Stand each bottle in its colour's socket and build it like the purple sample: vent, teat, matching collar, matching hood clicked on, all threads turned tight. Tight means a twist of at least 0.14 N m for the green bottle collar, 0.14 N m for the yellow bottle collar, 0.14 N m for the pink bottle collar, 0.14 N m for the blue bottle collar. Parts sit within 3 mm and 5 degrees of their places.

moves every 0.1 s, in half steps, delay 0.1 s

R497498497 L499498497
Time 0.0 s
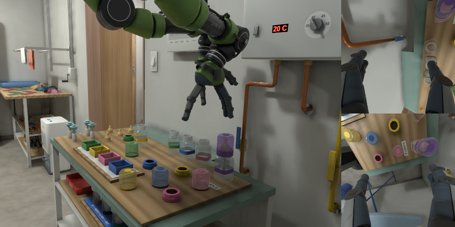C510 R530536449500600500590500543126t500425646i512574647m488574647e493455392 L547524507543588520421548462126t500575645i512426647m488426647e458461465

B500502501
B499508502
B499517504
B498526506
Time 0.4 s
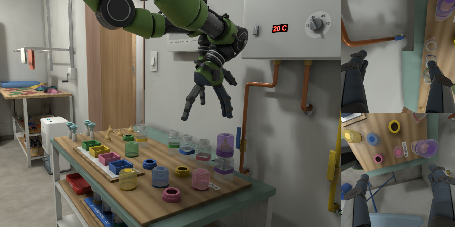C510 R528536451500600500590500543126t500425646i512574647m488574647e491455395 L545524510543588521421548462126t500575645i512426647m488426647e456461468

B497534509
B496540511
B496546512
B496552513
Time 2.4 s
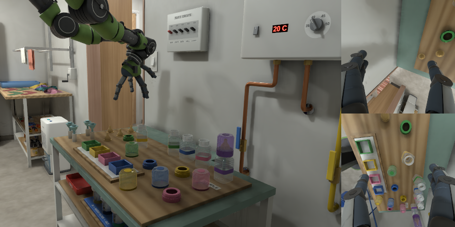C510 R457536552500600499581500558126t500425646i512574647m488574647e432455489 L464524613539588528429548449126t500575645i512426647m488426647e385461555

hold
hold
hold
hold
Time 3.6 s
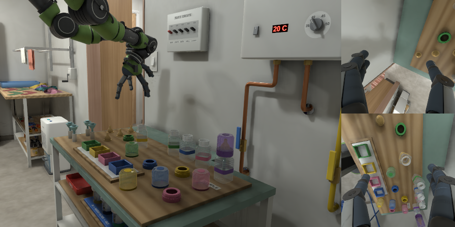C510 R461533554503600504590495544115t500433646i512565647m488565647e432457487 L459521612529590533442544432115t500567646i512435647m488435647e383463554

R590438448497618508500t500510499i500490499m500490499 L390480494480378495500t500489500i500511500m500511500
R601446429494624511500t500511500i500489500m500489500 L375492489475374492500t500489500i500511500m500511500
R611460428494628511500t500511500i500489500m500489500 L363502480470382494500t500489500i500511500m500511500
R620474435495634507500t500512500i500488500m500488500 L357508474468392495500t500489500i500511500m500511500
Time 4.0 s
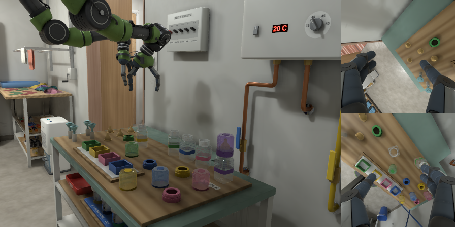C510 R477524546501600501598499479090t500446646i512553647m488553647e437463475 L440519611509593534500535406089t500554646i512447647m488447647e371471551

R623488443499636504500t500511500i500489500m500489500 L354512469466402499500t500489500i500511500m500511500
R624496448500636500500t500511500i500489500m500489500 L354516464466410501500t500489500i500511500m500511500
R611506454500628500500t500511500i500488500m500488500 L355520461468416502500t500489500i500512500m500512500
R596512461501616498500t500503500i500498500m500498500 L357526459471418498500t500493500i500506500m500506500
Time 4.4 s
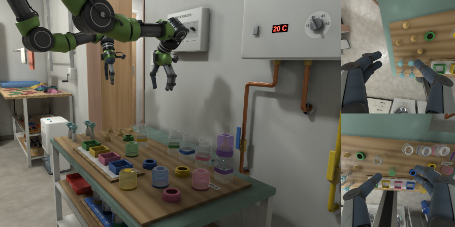C510 R497523538500600499557500418064t500459646i512540647m488540647e442466466 L417522606496598518548517414064t500541646i512460647m488460647e356479545

R569518471503594499500t500504499i500497499m500497499 L368534465475414493500t500496499
R545520480501572498500t500503500i500497500m500497500 L382540474481412489500t500497500i500503500m500503500
R523518489501546498500t500505500i500495500m500495500 L411542482486420487500t500498500i500502500m500502500
R510512495501526498500t500504500i500495500m500495500 L439540487489436488500t500495499i500505499m500505499
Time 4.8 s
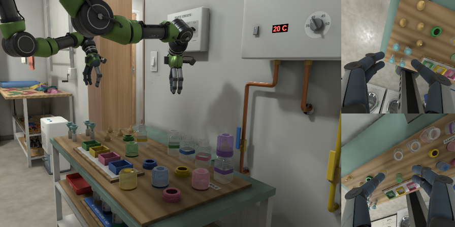C510 R506526534499600500516500401055t500463646i512536647m488536647e441468463 L397528601496600503583505444055t500536646i512464647m488464647e342484534

R503508497501512498500t500504500i500497500m500497500 L467530493494456492500t500499500i500501500m500501500
Rt500502500 L484520497498474495500t500495499i500504499m500504499
Rt500504500i500497500m500497500 Lt500500501i500500501m500500501
Rt500499500i500499500m500499500 Lt500497500i500503500m500503500
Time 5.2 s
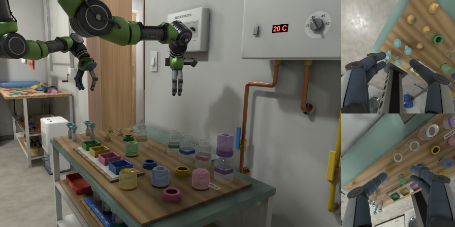C510 R507527534500600500510500401049t500467646i512533647m488533647e441468462 L394532600500600500592500462048t500533645i512467646m488467646e339485530

Rt500499500 Lt500501500i500501500m500501500
Li500501500m500501500
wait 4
R497496497 L498498495
hold
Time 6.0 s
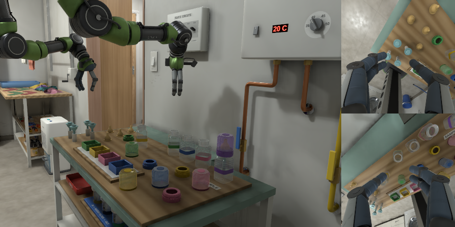C510 R507527534500600500510500401049t500466646i512532647m488532647e441468462 L393532600500600500593500462048t500534645i512468647m488468647e339485529

hold
hold
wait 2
R501502498 L498502499
R501510498e503510503 L498510499e503512503
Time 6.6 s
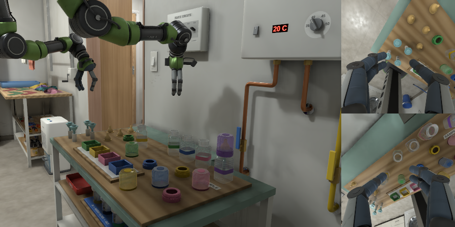C510 R507527534500600500510500401049t500466646i512532647m488532647e440468462 L393532600500600500593500462048t500534645i512468647m488468647e338485529

R499526497e503526503 L498526499e503528503
R499544497e501542503 L499542497e503544503
R499558497e503550503 L499558497e501552503
R499564497e503552503 L501564498e501556503
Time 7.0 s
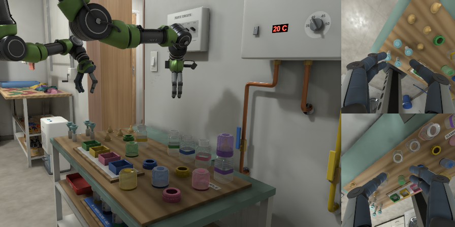C510 R507532534500600500510500401049t500466646i512532647m488532647e441474462 L393537600500600500593500462048t500534645i512468647m488468647e338491529

R499562497e503554503 L499562497e501556503
R499560497e501554503 L499560497e501556503
R499556497e501554503 L499556497e501556503
R499554497e501554503 L499556497e501556503
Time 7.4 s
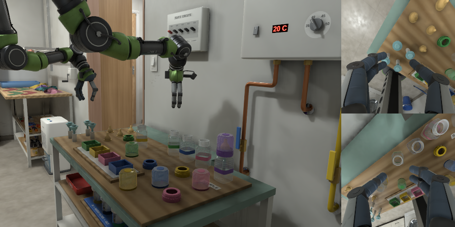C510 R507542534500600500510500401049t500466646i512532647m488532647e441483462 L393547600500600500592500462048t500534645i512468647m488468647e338500529

R499552497e503554503 L499554497e503556503
R499554497e503554503 L499554497e503556503
R499554497e503554503 L498552499e503556503
R498552499e503554503 L498552499e503556503
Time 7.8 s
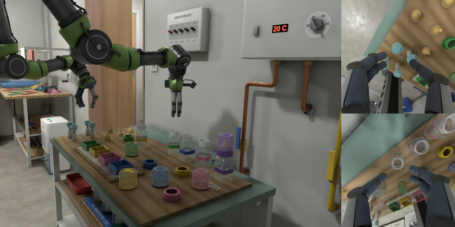C510 R507551534500600500510500401049t500466646i512532647m488532647e441492462 L393557600500600500592500462048t500534645i512468647m488468647e338509529

R498552499e503554503 L498552499e503556503
R498546499e501554503 L499546497e503556503
R499534497e501546503 L501534498e503548503
hold
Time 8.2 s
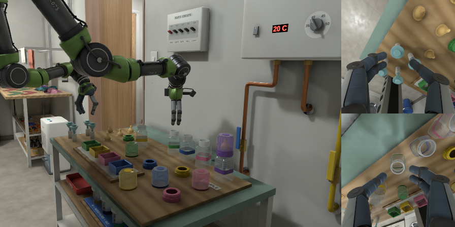C510 R507560534500600500510500401049t500466646i512532647m488532647e441501462 L393565600500600500593500462048t500534645i512468647m488468647e338518529

hold
hold
hold
R498518499 L497518501
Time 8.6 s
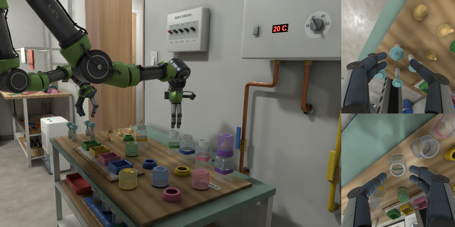C510 R507561534500600500510500401049t500466646i512532647m488532647e441503462 L393566600500600500593500462048t500534645i512468647m488468647e339519529

R497538501500502500500 L497536503
R497548501 L496546505
R497544501 L497542503
R498532499 L499530502
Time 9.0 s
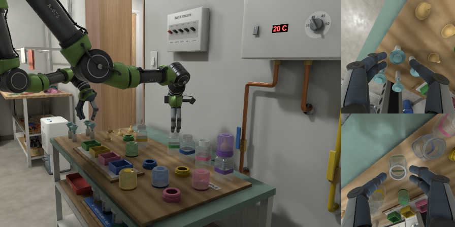C510 R507567534500600500510500400049t500466646i512532647m488532647e441502463 L393572600500600500592500462048t500534645i512468647m488468647e339519530

R498522499t500504500i500496500m500496500 L498520499t500496500i500505500m500505500
R499512497t500505500i500495500m500495500 L498512499
R499508497t500505500i500495500m500495500 L499506497t500495500i500505500m500505500
Rt500505500i500495500m500495500 Lt500496500i500505500m500505500
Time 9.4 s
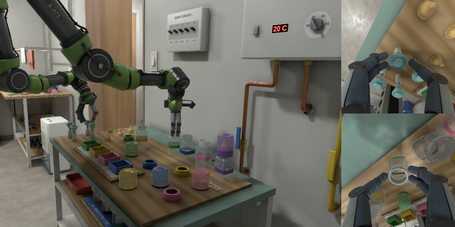C510 R506570534500600500509500400041t500470646i512528647m488528647e441502463 L393575601500600500593500462041t500530645i512472647m488472647e339519530

Rt500505500i500495500m500495500 Lt500496500i500505500m500505500
Rt500505500i500495500m500495500 Lt500496500i500505500m500505500
Rt500501500i500499500m500499500 Lt500501500i500505500m500502500
Rt500504499i500497499m500497499 Lt500498499i500502499m500502499
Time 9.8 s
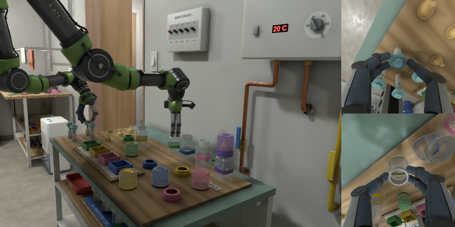C510 R506571534500600500509500400036t500473646i512525647m488525647e441502463 L393575601500600500593500462035t500528645i512476647m488476647e339519529

Rt500505498 Lt500495499i500503499m500503499
R498484499500498500500t500506498i500496499m500495499 Li500501499
R496458499 Li500502499
R475434500500492500500t500505499 Li500503499m500503499
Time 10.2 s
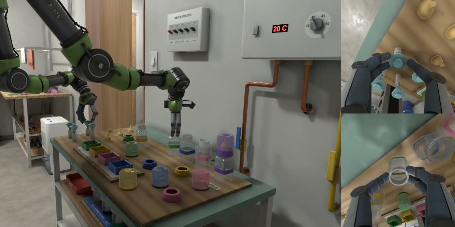C510 R506569534500600500510500401035t500474645i512525647m488526647e441502463 L393575601500600500593500462033t500527645i512476647m488476647e339519529

R438424502500486500500
R401428504500480500500
R375440506500478500500
R364452508500478500500 L498500499
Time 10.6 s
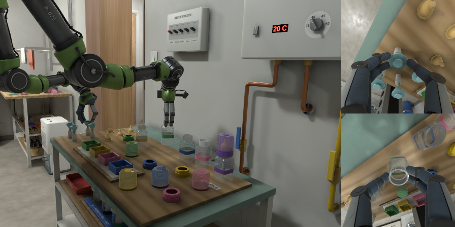C510 R494558535501600500519500402035t500474645i512525647m488525647e433507460 L393575600500600500593500462033t500527645i512476646m488476646e339519529

R358464508497478501500
R356472507497480501500
R354478507497480501500
R354484507499480502500
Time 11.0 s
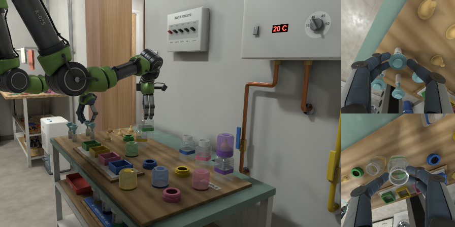C510 R471553537501600499530499405035t500474645i512525647m488525647e421513456 L393575601500600500593500462033t500527645i512476646m488476646e339519530

R354486507499480502500
R354490507500480500500
R354494507500480500500
R354500507500478500500
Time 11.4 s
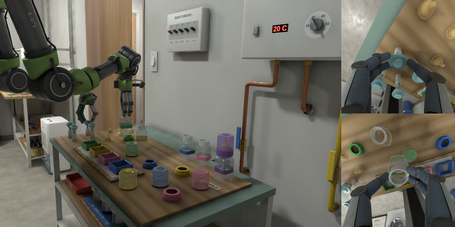C510 R448551538501600499541499409035t500474645i512525647m488525647e411517451 L393575601500600500593500462033t500527645i512476646m488476646e339519530

R354504507499478502500
R360512507499478502500
R371520506499478502500
R395528504499480502500
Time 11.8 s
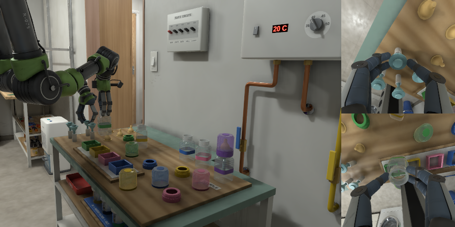C510 R425552540501600498552498414035t500474645i512525647m488525647e404518447 L393575601500600500593500462033t500527645i512476646m488476646e339519530

R427534502501484503500
R458532500502488501500
R480524497
R492514497
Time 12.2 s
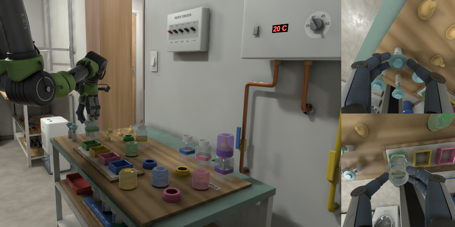C510 R416558540501600499558498419035t500474645i512525647m488525647e402519445 L393575601500600500592500462033t500527645i512476646m488476646e339519530

hold
hold
hold
R499508496499502502500
R498514495499502504500
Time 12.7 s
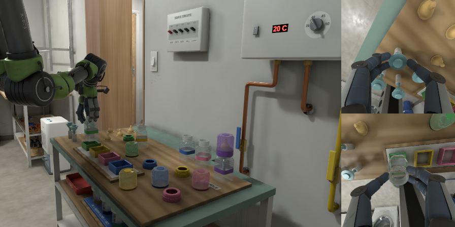C510 R416558540501600499559499419035t500474645i512525647m488525647e402519445 L393575601500600500593500462033t500527645i512476646m488476646e339519530

R498522495
R499526497
R499532497
R499534497
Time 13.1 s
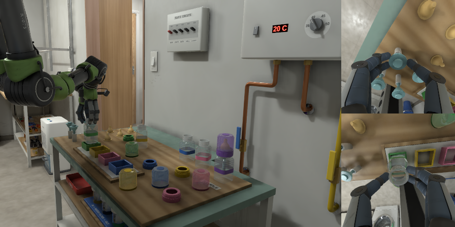C510 R415562540499600498558499418035t500474645i512525647m488525647e402519444 L393575601500600500593500462033t500527645i512476646m488476646e339519530

R499534497
R499528497
R501518498
hold
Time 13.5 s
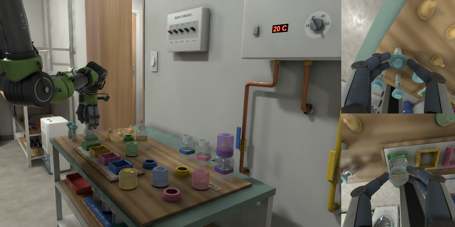C510 R415568540499600498558499418035t500474645i512525647m488525647e402519444 L393575601500600500593500462033t500527645i512476646m488476646e339519530

hold
hold
Rt500503499i500497499m500496499 L501472498
R499500497t500501500i500499500m500499500 L501442498
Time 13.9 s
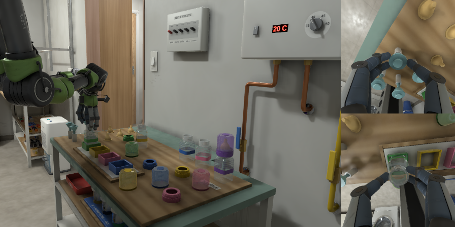C510 R415568540499600498558499418035t500473645i512525647m488525647e402519444 L393575601500600500593500462033t500527645i512476646m488476646e339519530

R499498497t500499500i500501500m500501500 L501404496
R499492497t500498500i500503500m500503500 L502382488
R499468496t500497500i500504500m500504500 L511378463500504500500
R507444498500502500500t500499500i500501500m500501500 L520386435499506502500
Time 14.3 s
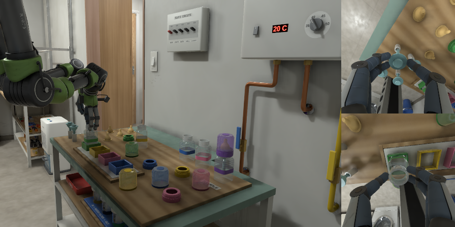C510 R415567540499600498558499418039t500471645i512527647m488528647e402519444 L394558599500600500592500462033t500527645i512476646m488476646e339519530

R535426508500512500500t500496500i500505500m500505500 L533406405499508502500
R569426520500522500500t500496500 L539426387
R602444529502530501500 L543444375499506502500
R623464536502532501500 L545456370500508500500
